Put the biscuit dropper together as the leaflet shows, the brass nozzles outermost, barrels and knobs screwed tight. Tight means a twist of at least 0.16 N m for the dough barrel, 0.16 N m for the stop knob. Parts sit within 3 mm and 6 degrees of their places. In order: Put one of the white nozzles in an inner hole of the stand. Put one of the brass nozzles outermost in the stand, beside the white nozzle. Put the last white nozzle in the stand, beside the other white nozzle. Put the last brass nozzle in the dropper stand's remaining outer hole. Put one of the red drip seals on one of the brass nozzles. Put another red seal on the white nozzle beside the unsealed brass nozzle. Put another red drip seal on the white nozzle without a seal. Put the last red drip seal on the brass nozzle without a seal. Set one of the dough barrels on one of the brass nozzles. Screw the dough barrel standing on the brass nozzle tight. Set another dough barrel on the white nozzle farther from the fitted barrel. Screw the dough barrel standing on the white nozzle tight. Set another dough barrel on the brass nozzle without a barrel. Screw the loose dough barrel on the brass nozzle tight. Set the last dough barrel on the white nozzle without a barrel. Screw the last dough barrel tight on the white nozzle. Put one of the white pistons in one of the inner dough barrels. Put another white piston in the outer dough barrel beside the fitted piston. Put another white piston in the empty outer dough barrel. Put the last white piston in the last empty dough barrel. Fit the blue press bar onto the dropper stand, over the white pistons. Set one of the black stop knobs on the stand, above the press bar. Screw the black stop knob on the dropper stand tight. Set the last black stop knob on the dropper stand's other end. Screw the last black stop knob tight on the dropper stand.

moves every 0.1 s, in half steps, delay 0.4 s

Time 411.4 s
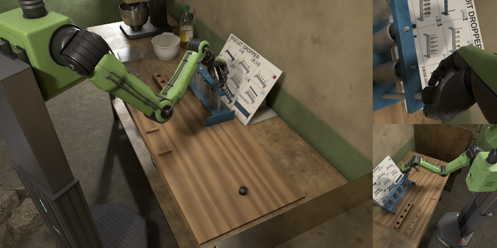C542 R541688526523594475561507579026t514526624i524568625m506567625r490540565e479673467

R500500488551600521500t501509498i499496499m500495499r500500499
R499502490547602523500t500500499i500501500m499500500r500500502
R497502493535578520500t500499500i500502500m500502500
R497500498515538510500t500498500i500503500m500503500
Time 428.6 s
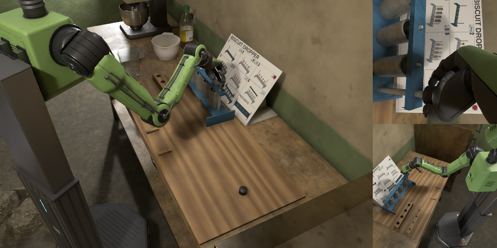C542 R540688526554581475527511596030t515525624i524570626m506570625r490540566e473678462

R510494495543598540500t503513497i499494499m500495499r500500497
R509496494546600532500t503514496i499493498r500500497
R505496492548600526500t503516496m499494499r500500497
R502498489551598521500t503514496m499495499r500500497
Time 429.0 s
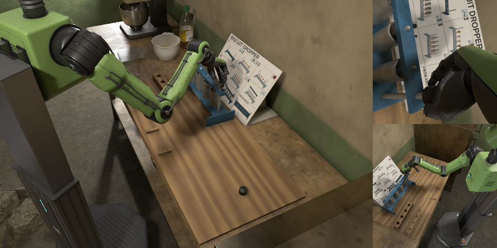C542 R541688526523594475561507579026t514527624i524568625m506567624r490540564e479673467

R502500489552600519500t501507498i499497499m500498499r500500499
R499500490547600523500t499500500i500500501m501500500r500500502
R500500493535580520500t500499500i500502500m501502500
R499502497517540511500t501498500i500503500m500503500
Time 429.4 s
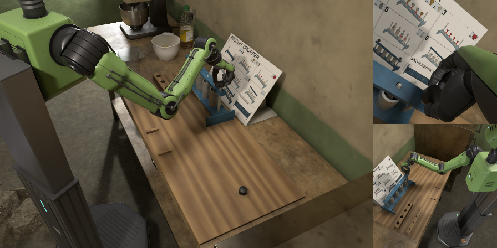C542 R541688526491599505598508520025t514527624i524568625m506567624r490540560e482672464

R501502503494488498500t502497500i500504500m500503500
R500498507472438484500m500503500
R501496510459408478500t500497500i500502500
R500498512452402479500t500498500i500502500m500502501r500500502
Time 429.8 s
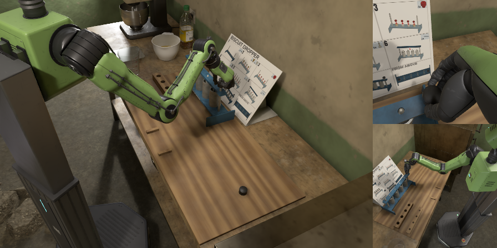C542 R541688525492591540590523464029t513524624i524569625m507569624r490540562e481673462

R497498512449402479500r500500503
R494500510451400476500t501499500r500500503
R492500509453400470500r500500502
R490504505456402465500
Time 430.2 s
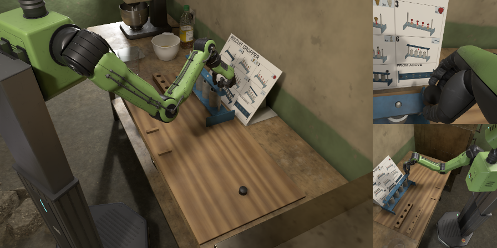C542 R541688526490598515599510506036t514521624i524572625m507572624r490540562e482672465

R486504503459404457500t500505500i500495500m500496500r500500501
R486506500461406449500
R488504500470428457500i500495500m500496500
R494502498484466478500t500504500i500495500m500496500
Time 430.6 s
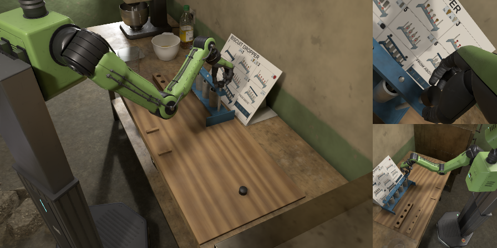C542 R541688526513597478571506570038t515520624i524573625m507573625r490540565e479673466

Ri500499500m500496500
R500502500500500500500t500505499i499496499m499498499r500500499
Rt501513497i499492498m499495498r500500497
R500500500500500500500t502519494i499490497m499493497
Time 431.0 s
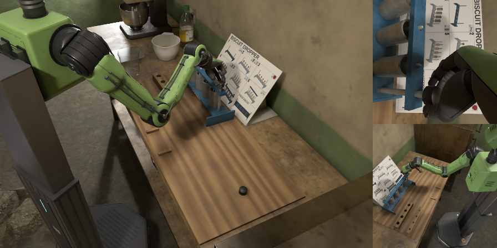C542 R540688526556579476524512596029t515525624i524570626m507569625r490540566e473678462

R504498500509520513500r500500497
R508496503522556536500t501519494i499488497m500491497r500500497
R513496501532584549500t501518495
R513496499539594547500r500500497
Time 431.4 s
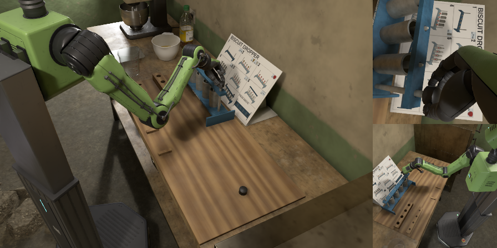C542 R540688526557579476523512596026t515527624i524569626m506567625r490540564e473679461

R510496495544598538500
R507498493546600532500i498491498m500492498r500501497
R505498492549600527500
R504500491551598521500t504515496i498492498m500494499r500501498
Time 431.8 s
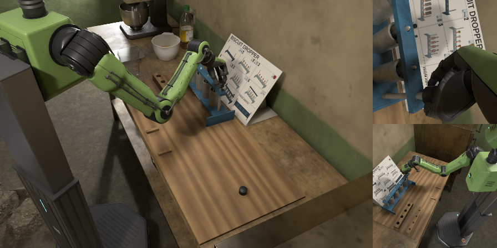C542 R541688526522594474561507579025t514527624i524567625m506567624r490540561e479673467

R502502489551600521500t502508498i499496499m500497499r500500499
R499504490547600523500t500501500i501500500m500499500r500499501
R499502494535578520500t500499500i500502500m500501500
R499502497517540511500t500498500i500503500m500503501
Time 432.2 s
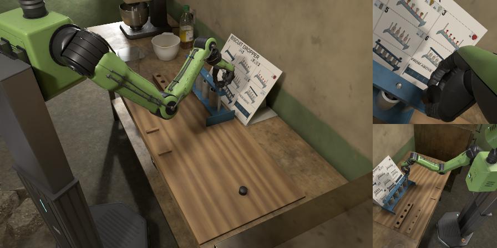C542 R541688526491599506598508520024t513527624i524566626m506567624r490541558e482672464

R501500503494488498500t501497500i500504500m500504500
R500498507472438484500t502496500i500505500m500505500r500500502
R501496510459410478500m500504500r500500505
R500498512452402479500t502498500i499502500m500502501r500500505
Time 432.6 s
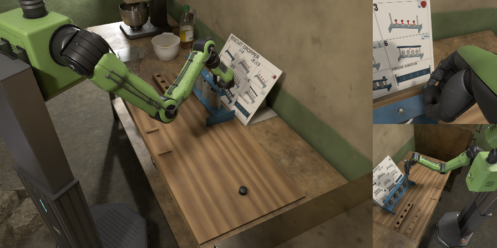C542 R541688525492592539592522467028t512525624i525568626m506568624r490540558e481673462

R497498512450400477500t501499500r500500505
R494500510451400476500
R492500509452400471500r500500502
R488502507456402465500
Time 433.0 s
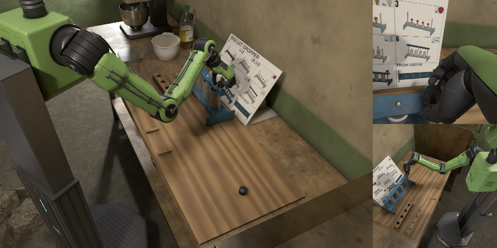C542 R541688526489598515599510506037t514521624i525573626m506573625r490540562e482672465

R486504503459404457500t500505500i500494500m500495500
R486506500461406449500
R488504500472428456500i500494500m500495500
R494502498486466477500t500504500i500498500m500495500
